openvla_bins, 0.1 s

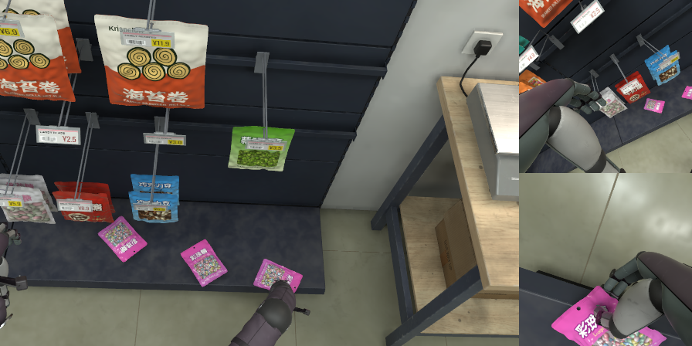R 103 446 2042, 21 -48 85, -24 82 52, 0, tips 15 37 138, 21 51 139, 4 51 140, -12 49 136, -27 50 121. L -509 200 1102, -12 51 85, 10 86 -50, 114, tips 15 24 137, 21 -109 141, 4 -109 140, -13 -110 136, -28 -111 118. Camera 1960, 12 -51 -85

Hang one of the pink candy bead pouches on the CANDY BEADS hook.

128 125 122 133 129 129 0 128 128 128 128 128 128 128 128 128 128 128 128 128 128 128 128 128 128 128 128 128 255 128 128 128 128 128 128 128 128 128 128 128 128 128 128 128
